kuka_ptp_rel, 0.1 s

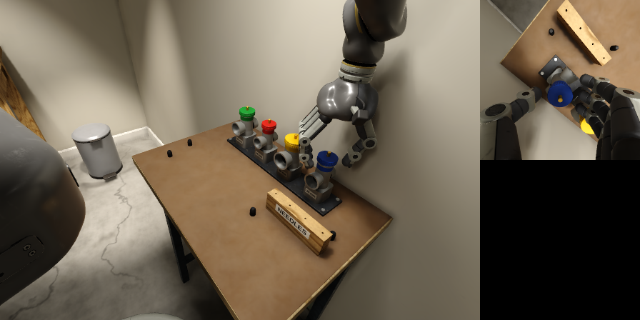R joints 36 48 23 94 -40 53 -130, 601 -195 137, -4 0 -100, -42 91 2, 65, tips 0 -45 175, 30 43 178, 0 44 178, -30 42 178. Torso joints 886. Camera 118 -279 458, 65 45 -61, 58 -81 3

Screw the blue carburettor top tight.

GRIP(42.2)
SET_thumb({thumb_x 0.0, thumb_y 1.5, thumb_z 0.0})
SET_index({index_x 0.0, index_y -2.3, index_z 0.0})
SET_middle({middle_x 0.0, middle_y -2.1, middle_z 0.0})
SET_ring({ring_x 0.0, ring_y -2.3, ring_z 0.0})
